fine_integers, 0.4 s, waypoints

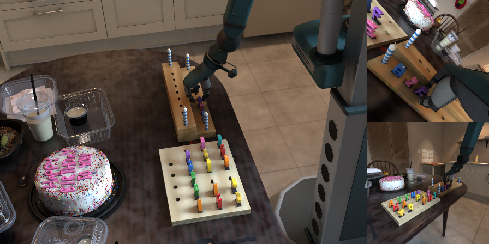R 144 497 51, 11 -6 -99, 3 100 -6, 9, tips 15 28 124, 16 60 125, 7 44 72. Base. Camera -1133 700 1016, 77 -9 -63, -16 -99 -6
14440,49690,5083,345,30302,-956,884,1464,2834,12432,1552,6034,12523,656,4404,7175,0,0,0

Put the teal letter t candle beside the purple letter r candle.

14285,49516,7992,345,30299,-961,891,1470,2953,12427,1537,6399,12509,655,4401,7361,2,-1,0
